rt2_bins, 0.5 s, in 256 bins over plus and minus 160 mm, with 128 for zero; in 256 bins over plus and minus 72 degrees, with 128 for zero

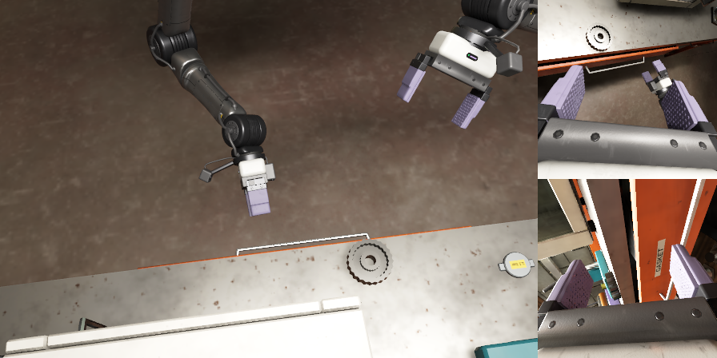R 480 -174 894, 93 6 -35, -35 -7 -93, 94. L 459 122 1200, 58 -50 -64, -37 -86 34, 94. Camera 840 -172 1827, -42 3 -91, 12 99 -2

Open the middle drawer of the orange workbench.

0 95 130 93 131 148 121 0 128 128 128 128 128 128 0
